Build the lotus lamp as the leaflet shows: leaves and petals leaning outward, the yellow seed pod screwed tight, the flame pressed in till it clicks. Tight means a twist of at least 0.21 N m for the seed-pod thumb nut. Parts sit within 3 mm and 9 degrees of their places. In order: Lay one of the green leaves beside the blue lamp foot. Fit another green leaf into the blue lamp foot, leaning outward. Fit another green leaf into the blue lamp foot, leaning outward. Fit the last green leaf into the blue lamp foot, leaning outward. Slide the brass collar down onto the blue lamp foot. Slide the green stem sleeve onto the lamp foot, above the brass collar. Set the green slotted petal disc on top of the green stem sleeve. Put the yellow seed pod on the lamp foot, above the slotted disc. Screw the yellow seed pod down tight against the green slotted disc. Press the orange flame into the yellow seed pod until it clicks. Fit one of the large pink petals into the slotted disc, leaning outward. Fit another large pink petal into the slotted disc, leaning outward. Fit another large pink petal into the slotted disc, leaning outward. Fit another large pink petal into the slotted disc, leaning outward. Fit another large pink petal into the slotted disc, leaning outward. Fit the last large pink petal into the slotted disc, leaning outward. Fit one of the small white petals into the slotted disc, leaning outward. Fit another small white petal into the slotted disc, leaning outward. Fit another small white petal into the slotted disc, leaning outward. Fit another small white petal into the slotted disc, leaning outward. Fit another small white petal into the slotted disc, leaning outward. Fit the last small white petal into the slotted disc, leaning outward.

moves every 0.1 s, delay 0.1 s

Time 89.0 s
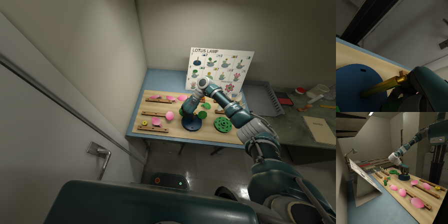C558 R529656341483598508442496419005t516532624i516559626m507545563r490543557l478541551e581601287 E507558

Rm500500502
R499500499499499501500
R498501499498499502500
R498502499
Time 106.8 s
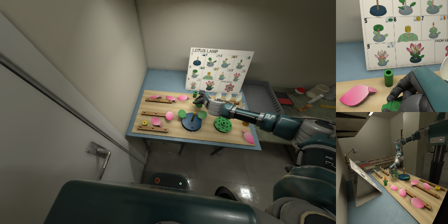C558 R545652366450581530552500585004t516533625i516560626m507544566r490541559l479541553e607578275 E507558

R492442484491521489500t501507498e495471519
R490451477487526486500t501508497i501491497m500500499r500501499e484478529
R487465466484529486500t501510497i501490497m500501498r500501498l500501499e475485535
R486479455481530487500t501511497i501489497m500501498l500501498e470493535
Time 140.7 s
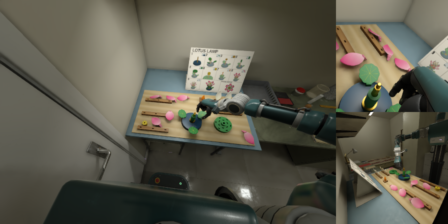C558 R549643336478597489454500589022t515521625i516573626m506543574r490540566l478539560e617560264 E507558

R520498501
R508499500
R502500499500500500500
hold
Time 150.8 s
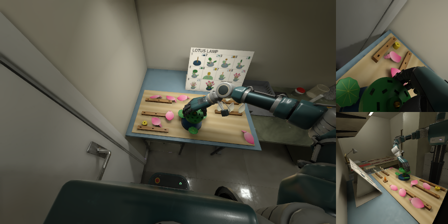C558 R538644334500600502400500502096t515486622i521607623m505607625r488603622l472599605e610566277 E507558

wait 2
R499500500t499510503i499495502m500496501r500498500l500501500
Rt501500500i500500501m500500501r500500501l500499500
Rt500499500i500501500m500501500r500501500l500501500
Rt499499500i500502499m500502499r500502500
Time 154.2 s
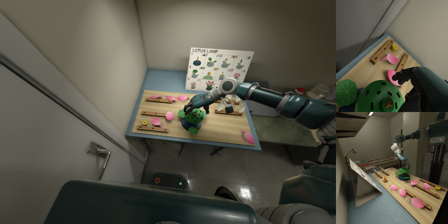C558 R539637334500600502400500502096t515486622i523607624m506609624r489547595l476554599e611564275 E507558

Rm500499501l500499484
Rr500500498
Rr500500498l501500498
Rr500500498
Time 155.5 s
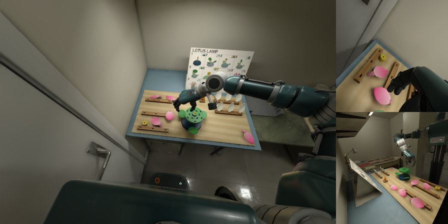C558 R518627333501600502401500511052t515512624i523578625m506581625r490540566l479539559e604558285 E507558

R433499497501508501500t500501500i500499500m500499500e460493536
R434500496501508501500t500507499i500495499m500495499r500501498l500500499
R436501496500507500500t500501500i500499500m500499500r500501500l501500500
R441508497500507500500t499500500i500501500l500500501
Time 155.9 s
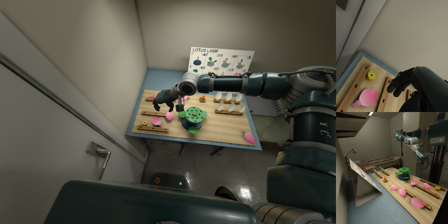C558 R490626332501600502403500523046t515516624i523576625m506577625r490540566l479539559e587554301 E507558

R448521497500508501500t500498500r500500501l500500501
R458534498500508501500m500501500
R469545499500508500500
R479547499501507500500e476536501
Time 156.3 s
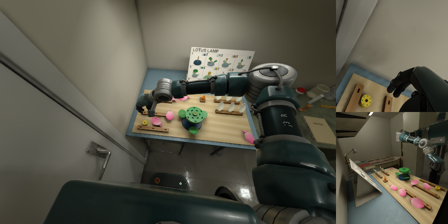C558 R468634331501600501405500533046t515516624i523577625m506577625r490540566l478539560e569561310 E507558

R486543499501505501500e482532498
R492532499
R497521499500502500500
R499509500
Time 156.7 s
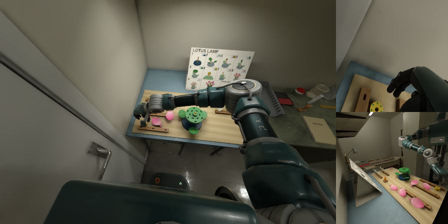C558 R462652331500600501408500539046t515516624i523577625m506577625r490540566l478539560e560575310 E507558

R500504499
hold
hold
hold
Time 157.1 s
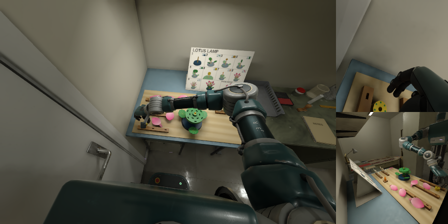C558 R461655331500600501408500540046t515516624i523577625m506577625r490540566l478539560e560577309 E507558

hold
R500504499500499500500
R500510500
R500515500500499499500
R500517499
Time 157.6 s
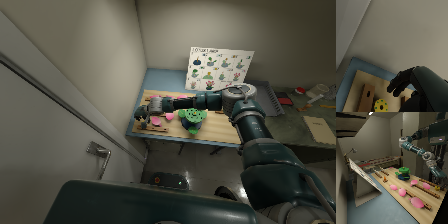C558 R462658331500600501408500539046t515516624i523577625m506577625r490540566l478539560e560578309 E507558

R500516498
R500513499
R499509499
R499505500
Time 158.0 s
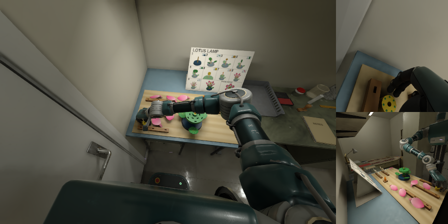C558 R462664331501600501408501539046t515516624i523577625m506577625r490540566l478539560e558582308 E507558

R499502499
hold
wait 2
Rt500505500i500496500m500495500
hold
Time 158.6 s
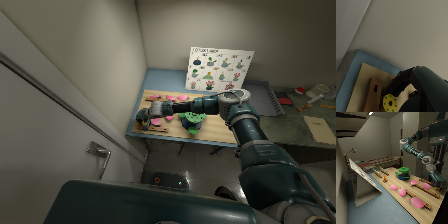C558 R462665331501600501408501539046t515516624i523577625m506577625r490540566l478539560e558583308 E507558

Rt500505500i500496500m500495500
Rt500504500i500496500m500495500
Rt500503500i500496500m500495500
Rt500503500i500496500m500495500
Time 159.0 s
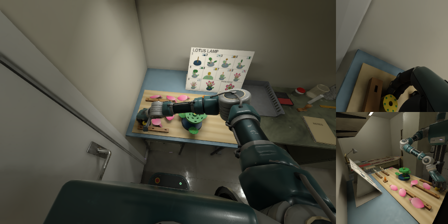C558 R462665331501600501408501539034t515522624i523571625m506570625r490540566l478539560e558583308 E507558

Rt500503500i500496500m500495500
Rt500504500i500496500m500495500
Rt499501500i500496500m500495500
Rt500502500i500499500m500498499
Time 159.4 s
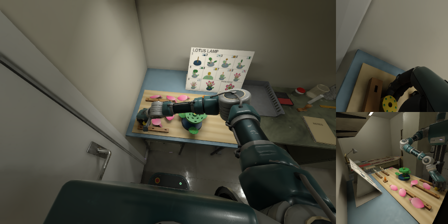C558 R462665331501600501408501539027t516524624i524567625m506565626r490540566l478539560e558583308 E507558

Rt500509498i500497499m500496498r500500498l501500498
Rt501516496i499495498m499494497r500500497
Rt501518495i499493498m499492497r500500497l501500497
Rt501518495i499492498m500491496r500500497
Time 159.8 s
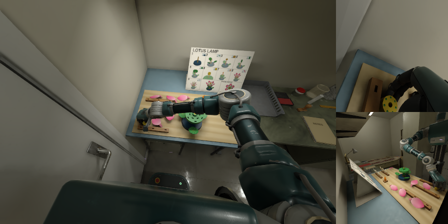C558 R462665331501600501408501539025t515526624i524566625m506564625r490540564l479539558e558583308 E507558

Rt501517496r500500497l501500498
Rr500500497l500500498
Rm499491497r500500497l500500498
R499497499
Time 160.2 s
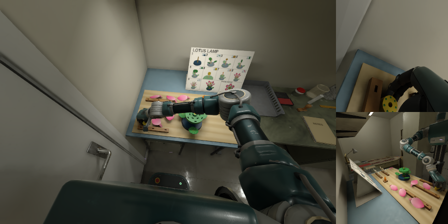C558 R462665331501600501408501539024t515526624i524566625m507564625r490540561l479539555e558583308 E507558

R499493499r500501497l500501498
R503486499500496500500
R510479500500490500500
R517477500500484500500r500501498l500501498
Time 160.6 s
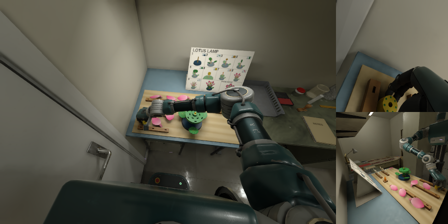C558 R463661331501600501406501535024t516526624i524566625m506564625r490541558l478540553e559580308 E507558

R522481500499480500500
R524484500499478500500
R525485501500476500500r499502499e522504492
R529485500499471499500e526525485
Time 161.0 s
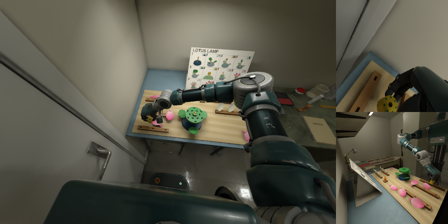C558 R473653332501600501400501506024t516526624i524566625m506564625r490542556l478541551e565568310 E507558

R535484500499466499500e522526485
R541482500499462500500e515513490
R545480501499458500500e508500496
R547479502499455500500e502493501
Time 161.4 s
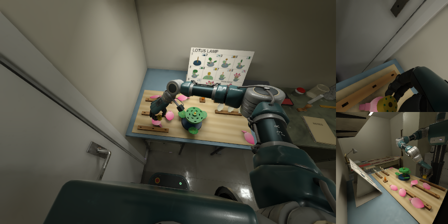C558 R488646332500600501410500457024t516526624i524566625m506564625r489543556l478541551e574575305 E507558

R548478502499453500500e498488504
R549478502499453499500e497485505
R549479501500454499500e498478506
R549479501500454499500e498476506
